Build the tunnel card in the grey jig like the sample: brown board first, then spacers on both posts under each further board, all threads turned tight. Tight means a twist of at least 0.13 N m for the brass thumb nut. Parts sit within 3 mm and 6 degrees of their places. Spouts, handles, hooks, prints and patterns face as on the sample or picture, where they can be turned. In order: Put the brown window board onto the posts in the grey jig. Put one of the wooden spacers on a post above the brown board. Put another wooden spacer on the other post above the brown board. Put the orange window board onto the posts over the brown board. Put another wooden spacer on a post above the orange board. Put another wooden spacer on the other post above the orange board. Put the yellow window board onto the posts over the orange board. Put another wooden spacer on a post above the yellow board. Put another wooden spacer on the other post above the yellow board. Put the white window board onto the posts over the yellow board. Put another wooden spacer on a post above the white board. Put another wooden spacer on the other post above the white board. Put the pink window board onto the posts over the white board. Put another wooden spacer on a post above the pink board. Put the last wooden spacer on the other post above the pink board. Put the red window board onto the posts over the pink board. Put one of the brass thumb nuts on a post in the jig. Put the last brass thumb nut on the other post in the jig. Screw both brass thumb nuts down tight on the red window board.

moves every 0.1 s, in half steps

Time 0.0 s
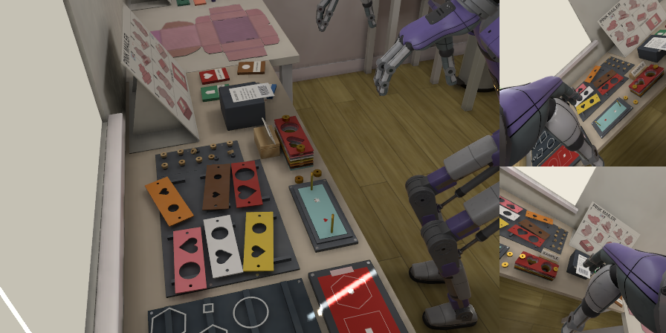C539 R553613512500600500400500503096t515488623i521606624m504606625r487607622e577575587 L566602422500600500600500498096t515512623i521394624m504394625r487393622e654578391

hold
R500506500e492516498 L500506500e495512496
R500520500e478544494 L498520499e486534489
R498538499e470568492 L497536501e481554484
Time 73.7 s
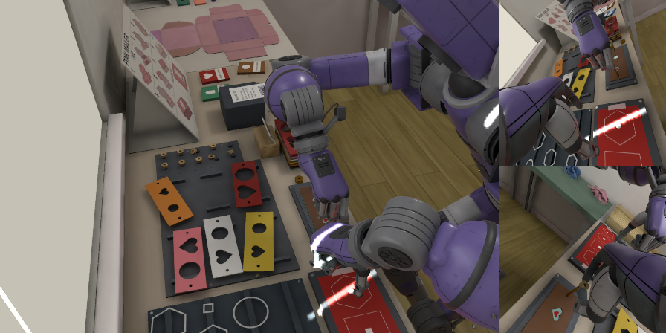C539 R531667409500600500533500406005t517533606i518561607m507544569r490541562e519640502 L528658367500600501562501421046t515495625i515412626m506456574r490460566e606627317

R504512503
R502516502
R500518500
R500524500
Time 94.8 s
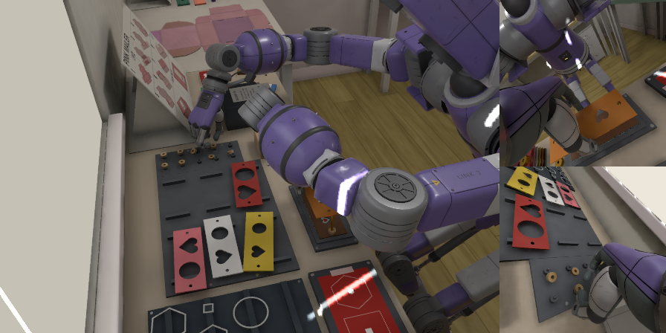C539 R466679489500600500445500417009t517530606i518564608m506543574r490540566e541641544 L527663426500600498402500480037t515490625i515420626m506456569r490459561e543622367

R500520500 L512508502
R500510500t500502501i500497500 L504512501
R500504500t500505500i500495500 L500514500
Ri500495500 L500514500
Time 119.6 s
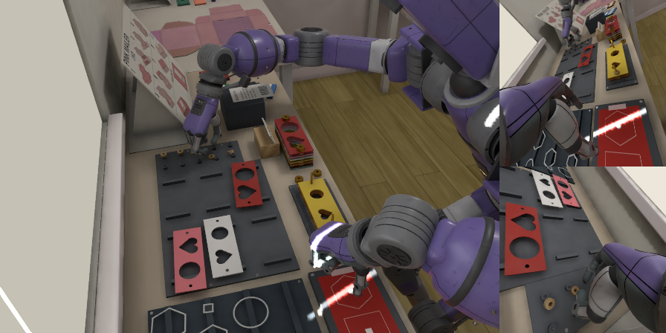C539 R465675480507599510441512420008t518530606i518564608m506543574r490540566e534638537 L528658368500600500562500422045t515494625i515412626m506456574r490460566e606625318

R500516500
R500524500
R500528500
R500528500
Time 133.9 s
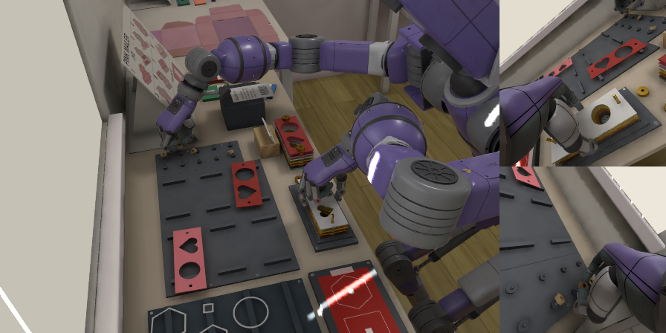C539 R446675484491599509429500430003t517533606i518559608m507543570r490541561e531639531 L528672426500600499598500520037t515490625i515419626m506456569r490459561e550609357

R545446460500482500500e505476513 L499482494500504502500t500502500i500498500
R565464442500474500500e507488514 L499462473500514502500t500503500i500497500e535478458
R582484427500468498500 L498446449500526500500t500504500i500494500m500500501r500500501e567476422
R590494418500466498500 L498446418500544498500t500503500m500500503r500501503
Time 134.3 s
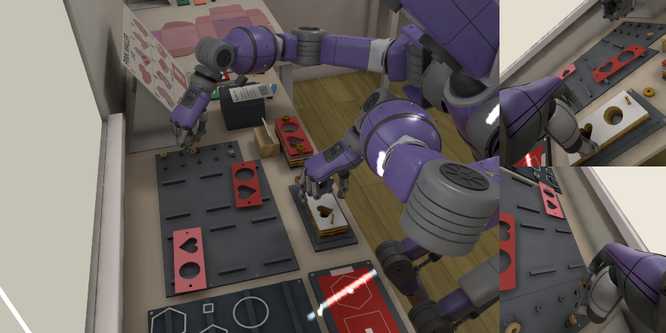C539 R459667472489599507443500418003t517533606i518559608m507543570r490541561e532636534 L528664420499600499599501510042t515493625i515415626m506456569r490459561e558606348

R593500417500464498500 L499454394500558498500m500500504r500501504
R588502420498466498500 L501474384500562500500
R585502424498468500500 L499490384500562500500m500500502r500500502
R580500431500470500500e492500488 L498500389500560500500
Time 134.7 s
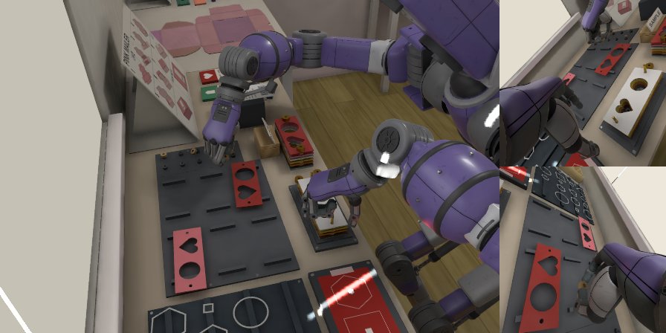C539 R476666457488599505463500407003t517533606i518559608m507543570r490541561e532638534 L528658399500600500596500471045t515495625i515412626m506457573r490460565e589616323

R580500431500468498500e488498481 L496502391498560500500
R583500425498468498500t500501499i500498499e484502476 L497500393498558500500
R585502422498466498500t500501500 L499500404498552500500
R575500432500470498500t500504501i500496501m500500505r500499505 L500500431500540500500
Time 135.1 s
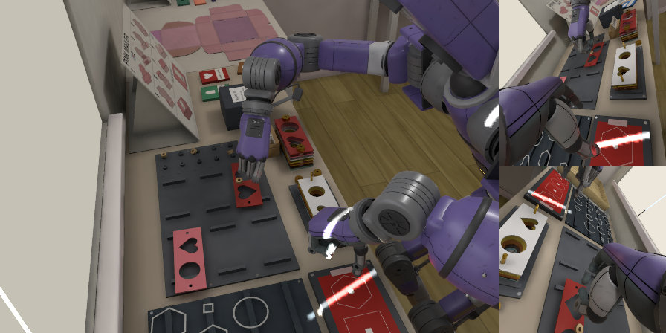C539 R497667438487599501490500400001t517534606i519557607m507543570r490541561e529638528 L528658373500600500571500430046t515495625i515412626m506457574r490460566e606623318

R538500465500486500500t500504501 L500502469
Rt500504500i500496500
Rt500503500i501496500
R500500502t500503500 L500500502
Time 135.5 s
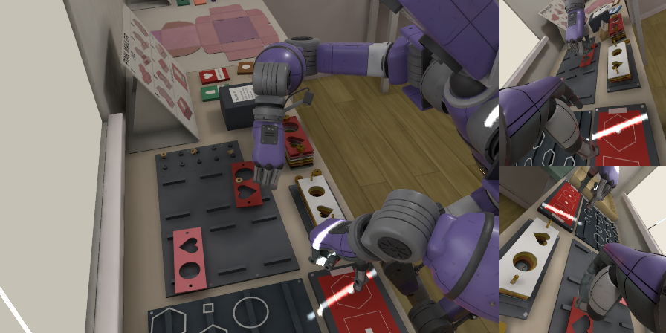C539 R502667434487599501496500400000t518539606i519553608m507543574r490540566e527639526 L528658370500600500566500425046t515495625i515412626m506457574r490460566e606624318

Rt500504500i500498500
R500500500t500500499i500499499 L500500500
R498500502t500498499i500500499
R493500505t500494500i499505499
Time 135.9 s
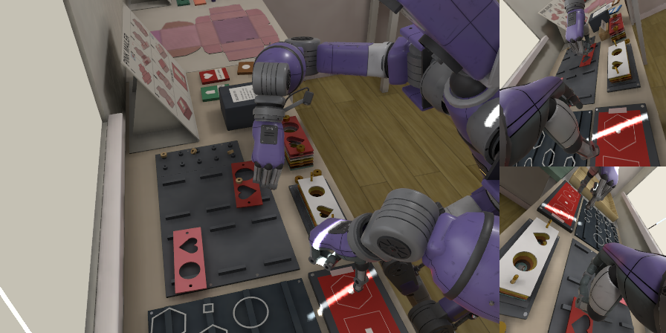C539 R502667434487599500496500400000t517538606i519552608m507543574r490540566e527639526 L528658370500600500566500425046t515495625i515412626m506457574r490460566e606624318

R482500517503500496500t500492501i498511500
R467500532507502493500t500493500i498511500
R450502547508502489500i499507500
R440508555511502488500
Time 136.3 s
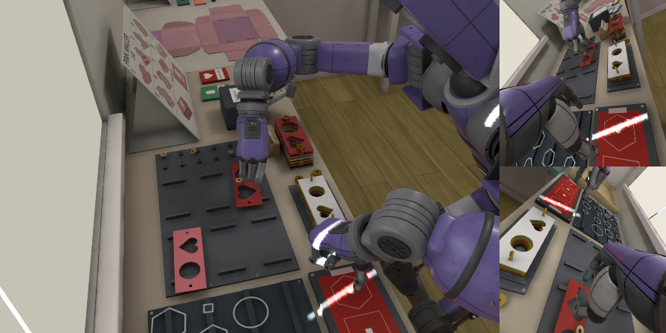C539 R495667441492600505496504400007t517531606i518563608m507543574r490540566e528638526 L528658370500600500566500425046t515495625i515412626m506457574r490460566e606624318

R442516555511504488500
R450524547508504489500
R465524534507502493500
R480518518505500497500
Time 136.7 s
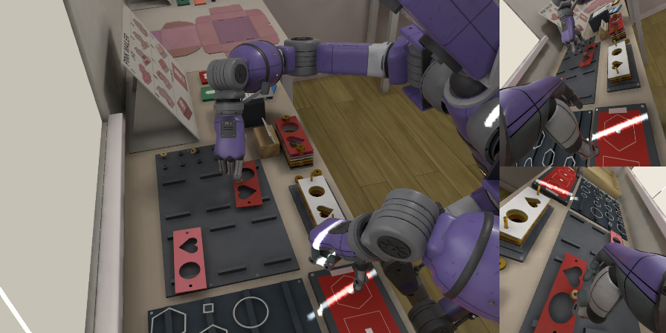C539 R485671451500599511494511401008t517530606i518564608m507543575r490540566e527639525 L528658370500600500566500425046t515495625i515412626m506457574r490460566e606624318

R493510507502500498500
R498504502
hold
hold
R500502500 L500496500
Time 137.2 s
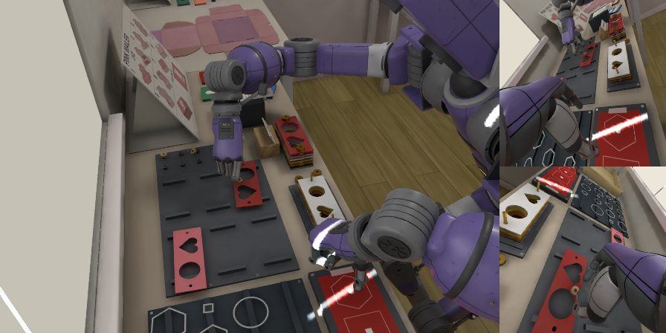C539 R483673452501599512494512401008t517530606i518564608m507543575r490540566e527639525 L528658370500600500566500425046t515495625i515412626m506457574r490460566e606624318

R500506500 L500492498500502500500
R500516500 L500496492500506500500
R500526500 L499504485500508502500
R500528500 L500506490500506502500
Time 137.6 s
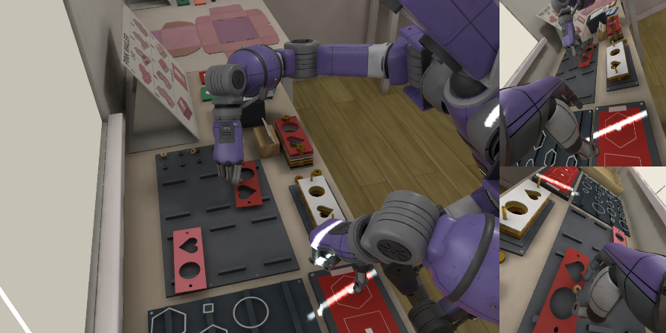C539 R483676452501599512494512401008t517530606i518564608m507543575r490540566e527641525 L528657368500600500563500422046t515495625i515412626m506457574r490460566e606624318

R500526500e503504505 L501502496
R500520500
R500510502t500503500i500497500 L500500500
R500506500t500505500i500495500
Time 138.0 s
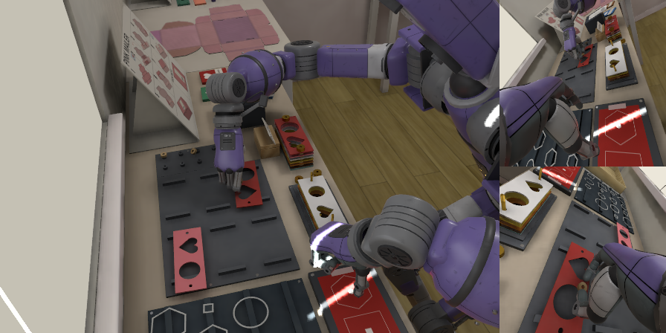C539 R483680452501599512494512401008t517531606i518564608m507543575r490540566e528642526 L528658367500600500562500421046t515495625i515412626m506457574r490460566e607624318

hold
R500502500i500495500
Rt500498499i500499499r500500499
Rt501499499i501498499m500500498r500500498
